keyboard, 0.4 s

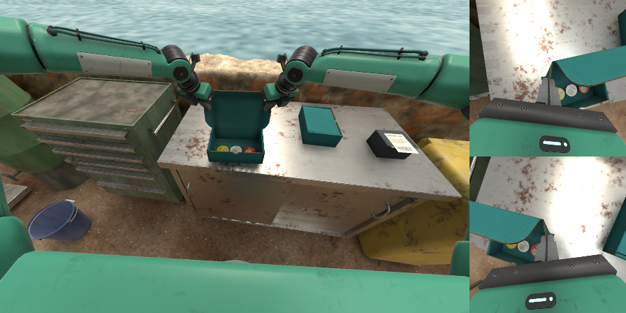R 130 340 549, -22 88 43, 93 6 37, 2. L -109 342 559, 25 88 41, 90 -5 -44, 2. Base. Head 3 49. Camera 1435, 0 75 66, 100 0 0

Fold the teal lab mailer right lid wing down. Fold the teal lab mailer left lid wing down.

R> a11 f4 s18 i8 e15 l1 x2 L> d8 f4 s19 i7 q14 j1 x2
